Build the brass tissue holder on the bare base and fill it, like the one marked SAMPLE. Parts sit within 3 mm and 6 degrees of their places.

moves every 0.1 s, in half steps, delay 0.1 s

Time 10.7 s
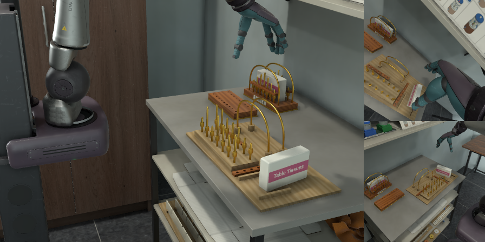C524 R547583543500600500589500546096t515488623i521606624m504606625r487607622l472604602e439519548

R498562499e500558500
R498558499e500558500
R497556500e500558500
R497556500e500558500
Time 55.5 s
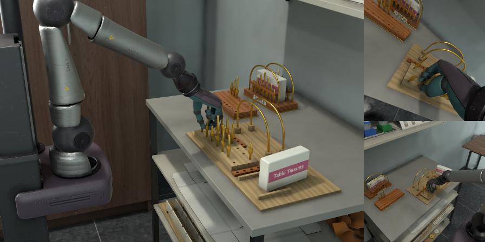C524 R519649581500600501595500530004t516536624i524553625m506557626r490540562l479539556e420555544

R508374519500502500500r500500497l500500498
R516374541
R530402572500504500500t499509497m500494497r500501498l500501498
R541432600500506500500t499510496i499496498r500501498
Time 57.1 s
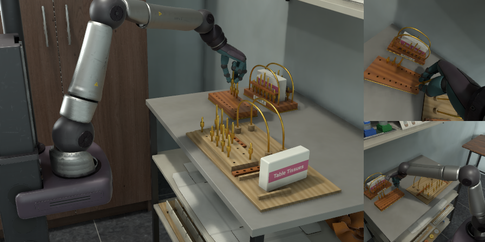C524 R545634642500600500598500519004t515536625i524553625m507557626r490543556l478541551e451565578

R535552588
R525560560
R512550530501502498500
R506532512
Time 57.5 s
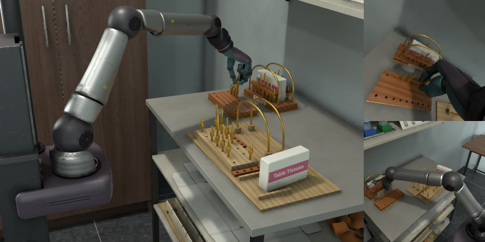C524 R551642658500600500599501517004t515536624i524553625m507557626r490543556l478541551e459575591

hold
hold
hold
hold
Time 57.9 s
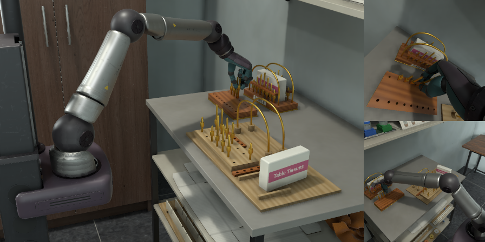C524 R552646659500600500599500516004t515536624i524553625m507557626r490543556l478541551e460577593

hold
hold
hold
R498496496i500499500
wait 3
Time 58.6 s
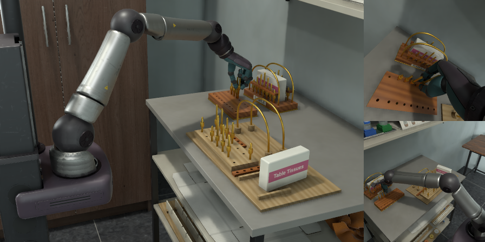C524 R552646659500600500599500516004t515536624i524553626m507557626r490543556l478541551e460577593

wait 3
R498498499501500496500
R498498499501500493500
R500498500500500487500
R500498500499500484500m499492496
R500498500499500484500
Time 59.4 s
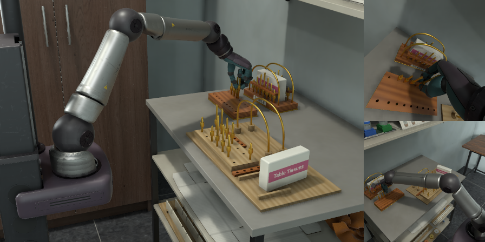C524 R552646659503600500599497516004t515536624i524553626m507557626r490543556l478541551e459577594

hold
hold
hold
hold
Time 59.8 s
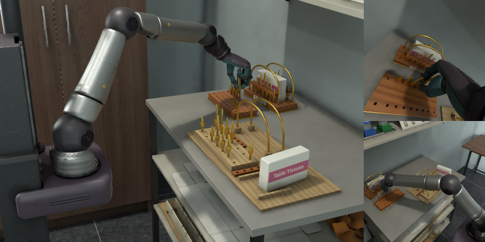C524 R553646660510600500598490516004t515536624i524553626m506557626r490543556l478541551e456576595

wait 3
R500504497498500496500
R498510499496500495500
R498516499496500492500
R498514499495500494500
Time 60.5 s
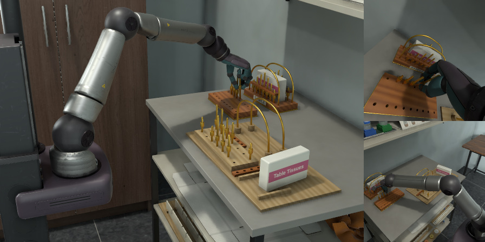C524 R553647660512599499598489516004t515536624i524553626m506557626r490543556l478541551e456576595

R500512497
R500510497
R501512496t500510497i499499499
R500512497t500511497i499498499m499492496
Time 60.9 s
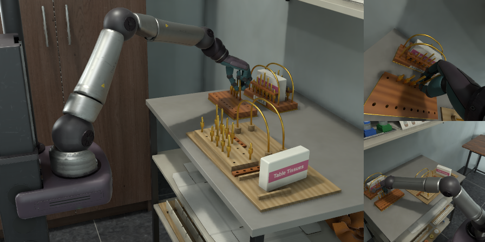C524 R553648660514599497598486517004t515536624i524553625m506557625r490543556l478541551e455577597

R500512497
hold
hold
hold
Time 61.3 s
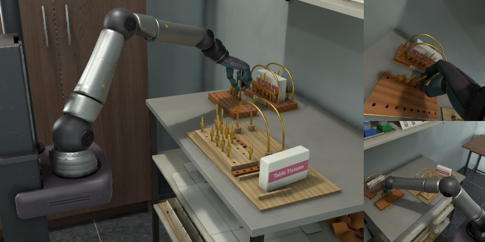C524 R553649660515599497598486517003t515537624i523553625m505556625r490543556l478541551e455577597

R498500496
R498492496
R500488497504500505500
R500486497505500509500
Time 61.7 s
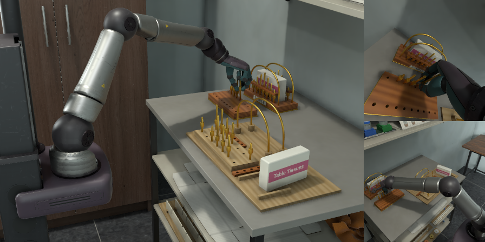C524 R553648660514599497598487517003t515537624i524553625m505556625r490543556l478541551e455577597

Rt498509497m501493497
R500490497505500506500t498507498i500498499m501494498
hold
hold
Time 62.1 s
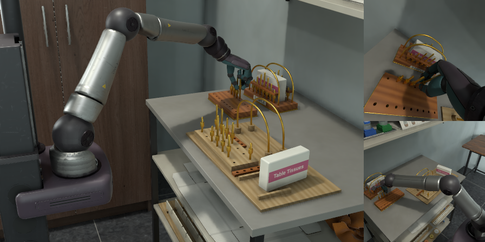C524 R553647660510599500598490516004t515536624i524553625m507557626r490543556l478541551e457577595

Ri499499500m499493497
hold
hold
hold
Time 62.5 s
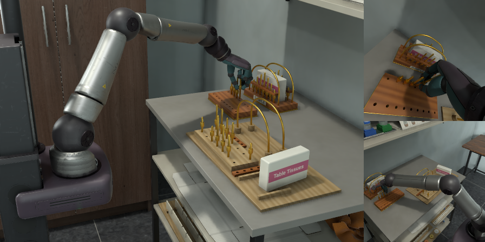C524 R553647660510600500598491516004t515536624i524554625m506557626r490543556l478541551e457577595

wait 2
R497500498497500500500
R494502498494500498500
R494504498
R497504498
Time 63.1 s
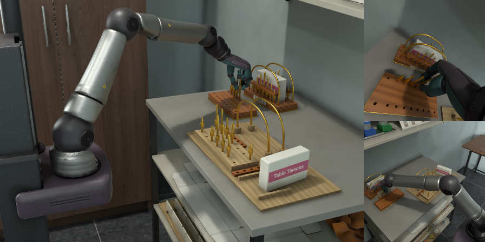C524 R553647660510600498598491517004t515536624i523554626m506557626r490543556l478541551e457577595

R500504497
R500504497
R500504497
R500504497
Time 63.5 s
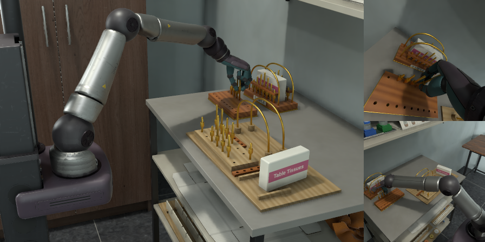C524 R553648660510599497598490517004t515536624i523554626m506557626r490543556l478541551e456577596

hold
hold
hold
hold
R497506498
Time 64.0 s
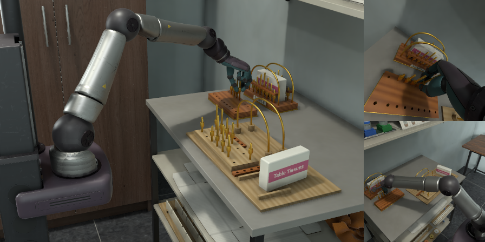C524 R553649660510599497598490517004t515536624i523554626m506557626r490543556l478541551e457577596

R497512498
R497520498
R498522499t499506498m500495498
R498518499t500502499i500500499m500498499
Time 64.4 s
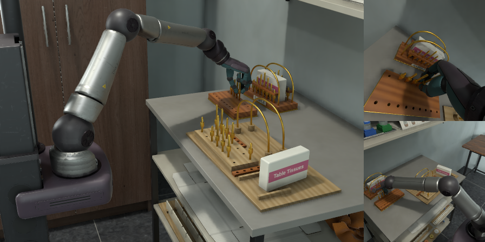C524 R553651660510599497598490517004t515536624i523554626m506557626r490543556l478541551e456578597

Rt500499500i500501500m500501500
R500504497t500497500i500504500m500503500
Rt500495500i500505500m500505500
Rt500493500i500511500m500508500r500498503l500500503
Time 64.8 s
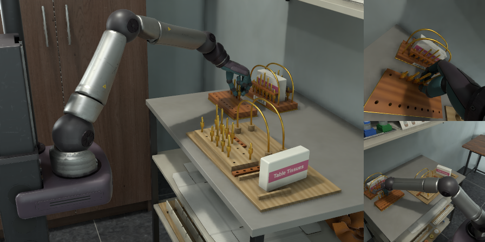C524 R553653660510599497598490517009t514534624i523556625m506559626r490543556l478541551e457578597

Rt500496500i500508500m500505499r500497504l500499503
Rr500498506l501497504
Ri500501500l501498505
Rr500500503l500500503
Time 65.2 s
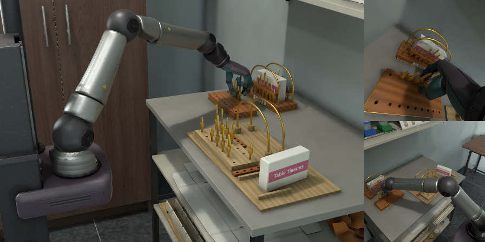C524 R553653660510599497598490517021t514529624i523565625m506565625r490540561l478539555e457578597

R498494499r500500502l500501503
R498480499r500500502l500500502
R498458499r500500502
R498422499r500500502
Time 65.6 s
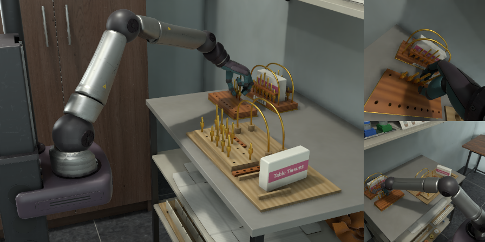C524 R553652660510599497598490517021t515529624i523565625m506565625r490540564l478539559e457578597

R498392496
R495380481499496502500
R491388460499492502500
R484420426499484502500
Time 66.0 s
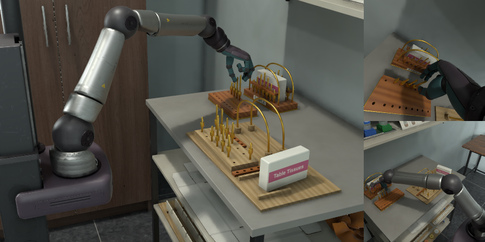C524 R552637659510599497598490517021t515529624i523565625m506565625r490540566l478539559e456575594

R477452399500478503500
R471478371499472504500
R468492359499468504500
R466496352499466504500
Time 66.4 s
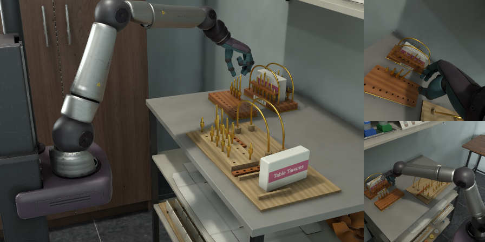C524 R549629644509600498595492529021t515529624i523565625m506565625r490540566l478539559e452566581

R466498352499466504500
R466498352499466504500
R466498352499466504500
R466498352499466504500
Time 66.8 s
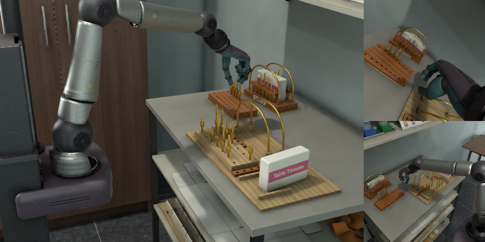C524 R544629621507600499589494546021t515529624i523565625m506565625r490540566l478539559e445559563

R466498352499466504500
R466498352499466504500
R466498352499464504500
R466498352499464504500
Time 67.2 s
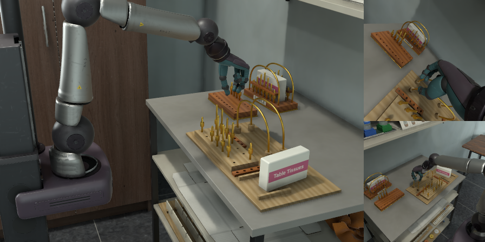C524 R539629598504600500579497561021t515529624i523565625m506565625r490540566l478539559e437556552

R466498352499464504500
R467498350499466504500
R467500353499466504500
R469500364499468504500
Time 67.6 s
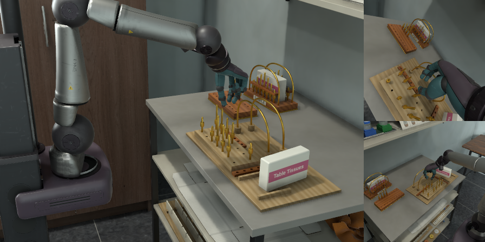C524 R534629575502600500567499574021t515529624i523565625m506565625r490540566l478539559e432555548

R473500382499472504500
R481498417500480503500
R489498449499488502500
R494498475499494502500
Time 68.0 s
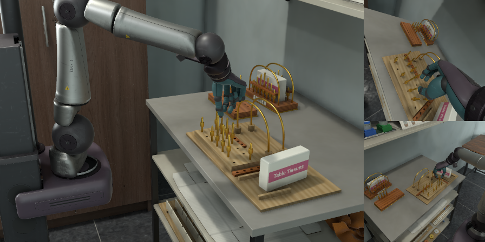C524 R530629558500600500555500583021t515529624i523565625m506565625r490540566l478539559e433556547

hold
hold
R498500499
hold
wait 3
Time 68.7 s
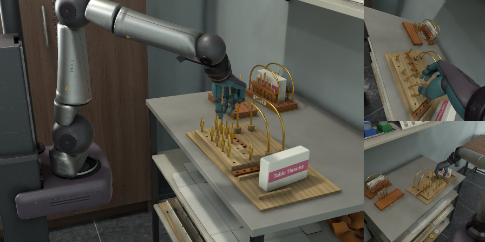C524 R530629556500600499554501584021t515529624i523565625m506565625r490540566l478539559e434556547

R499500502
hold
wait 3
R498518499
R498542499501500498500
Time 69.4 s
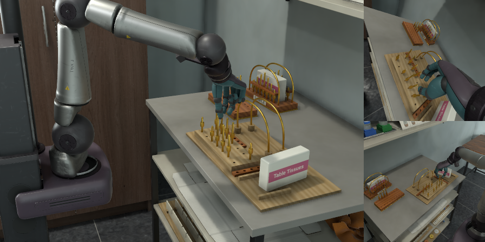C524 R530629556500600499554501584021t515529624i523565625m506565625r490540566l478539559e434556547

R498578499
R498606499
R498608499
R498594499t500505500i500496500m501496500
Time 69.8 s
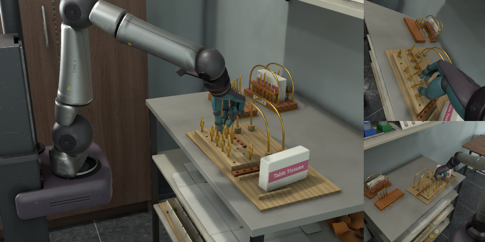C524 R530641556500600500554500584021t515529624i523565625m506565625r490540566l478539559e437556546

R498562499
R497536500t500505500i500495500m500496500
Rt500505500i500495500m500496500
R498506499t500505500i500495500m500496500
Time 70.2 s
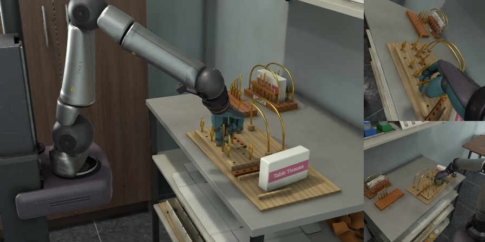C524 R529651556500600500554500584011t515534625i524560625m506561625r490540566l478539559e442557546

Rt500505500i500495500m500496500
R498500499t500500499i500495500m500501500
Rt500500499
Rt501507498i500499499m500497499
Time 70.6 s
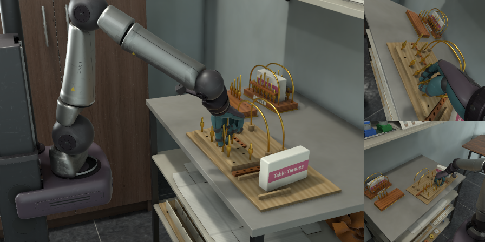C524 R529652556500600500554500584007t515535625i524555626m506559625r490540566l478539559e442557546

R498496499t501511497i499497498m500495498r500500497l501500498
R498482499t501509498i499498499
R498460499t501508498i499496499m499495498r500500497l501501497
R500422500r500500497
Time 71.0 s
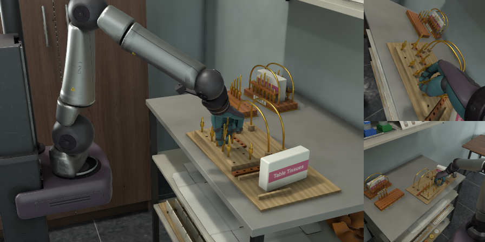C524 R529651556500600500554500584004t515537624i524555625m507559625r490540563l479539557e442557546

R501392506500502500500l501500498
R505376526500506500500t500508498r500500497l500500498
R511382554500514500500
R520414589502522501500i499498499m500494498r500501497l500500498
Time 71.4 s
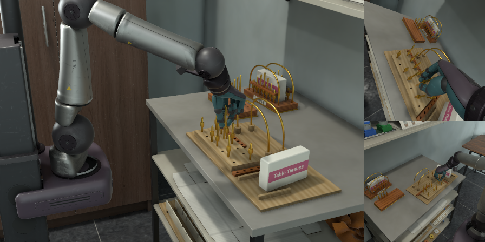C524 R530635558500600500555500583003t515538624i524554625m506559625r490540560l479540555e436556547

R527452615502528501500t500509497l500501498
R532486634502532501500t500510496i499497498m500493497r500501498l500501498
R535506641500534500500r500501498l500501498
R535516644501536498500
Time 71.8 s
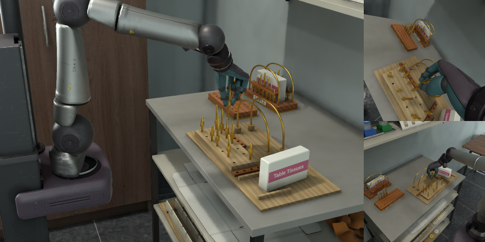C524 R534628575499600500567501574003t515538624i523554625m506559626r490541558l478541552e433556548

R535518644501536498500t500510497m500492497r499501499l500501499
R535520644501536498500r499501499
R535518644501536498500
R535520644501536498500
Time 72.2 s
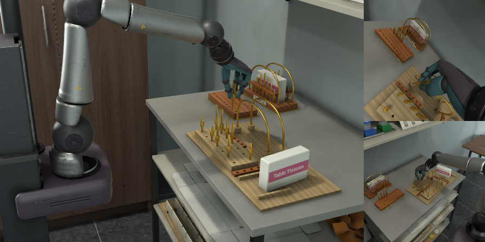C524 R540631597499600500580501560003t515538624i523554624m506559626r490542556l478542551e438556551

R535520644501536498500
R535520644501536498500
R533520643501536498500
R533518643501536498500
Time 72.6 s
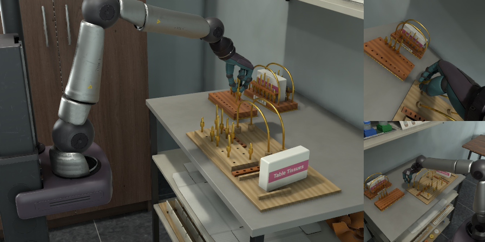C524 R546634620499600500590501544003t515538624i523554624m506559626r490542556l478542551e447559561

R533520643501536498500
R533520637501534498500
R530526627501532498500
R524538600501526498500
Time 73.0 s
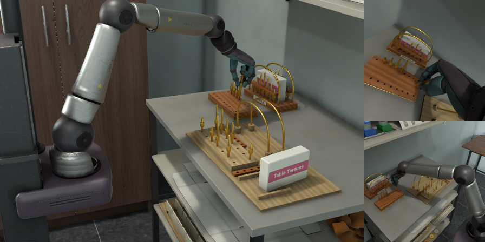C524 R552638645499600500597501524003t515538624i523554624m506559626r490542556l478542551e457569582

R517552569501518498500
R509548537
R503534515
Rt499511497i500498500m500492496r500501500
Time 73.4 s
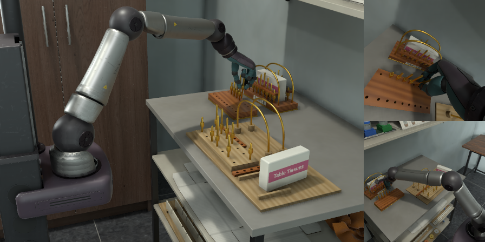C524 R554645654500600500599500517003t515538624i523554624m506559626r490542556l478542551e460575590

hold
hold
hold
hold
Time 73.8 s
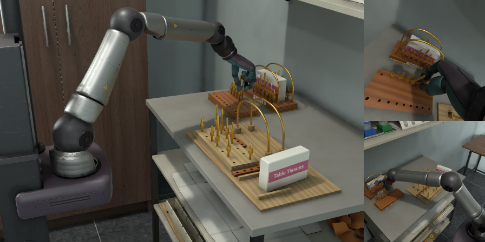C524 R555646654500600500599500517003t515539625i524554625m507560626r490543556l478542551e460576591

hold
hold
R498496496
R499496494
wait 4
